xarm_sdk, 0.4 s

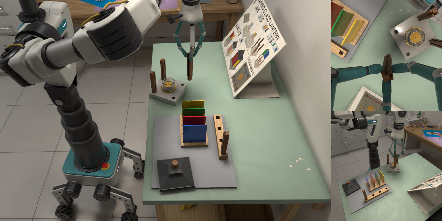R 535 39 1079, 1 -3 -100, -18 98 -4, 16, tips 0 -15 199, 12 7 198, -12 7 198. Base. Camera 580 -836 1705, -12 68 -72, 99 12 -4
arm.set_servo_cartesian([534.6, 39.1, 1079.3, -178.0, 0.1, -169.4])
arm.set_gripper_position(77)
arm.move_thumb(0.0, -14.6, 198.9)
arm.move_index(12.4, 7.3, 197.7)
arm.move_middle(-12.0, 7.1, 197.8)
base.move(0.0, 0.0, 0.0)

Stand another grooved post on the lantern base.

arm.set_servo_cartesian([500.3, 99.5, 1024.0, -178.1, -0.3, -156.0])
arm.set_gripper_position(4)
arm.move_thumb(0.0, -11.1, 197.8)
arm.move_index(9.5, 5.0, 196.4)
arm.move_middle(-8.9, 5.2, 196.5)
base.move(-0.1, 0.0, 0.0)
